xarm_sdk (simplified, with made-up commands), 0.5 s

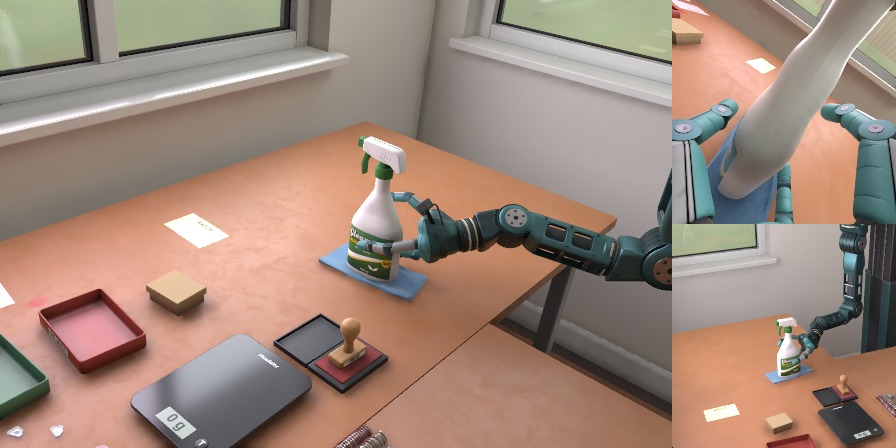R 510 217 86, 95 19 -26, 19 -98 0, 104, tips 0 -67 152, 49 28 152, -49 29 152. Camera -121 1094 703, 56 -66 -49, -73 -68 7
arm.set_servo_cartesian([509.5, 216.7, 85.8, 179.9, -75.0, 11.2])
arm.set_gripper_position(599)
arm.move_thumb(0.0, -67.5, 152.2)
arm.move_index(48.9, 28.3, 152.2)
arm.move_middle(-49.4, 28.5, 152.4)

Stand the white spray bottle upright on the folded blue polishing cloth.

arm.set_servo_cartesian([502.7, 215.6, 87.6, 179.9, -75.0, 11.3])
arm.set_gripper_position(677)
arm.move_thumb(0.0, -67.7, 152.2)
arm.move_index(57.5, 33.7, 152.3)
arm.move_middle(-57.8, 33.9, 152.3)
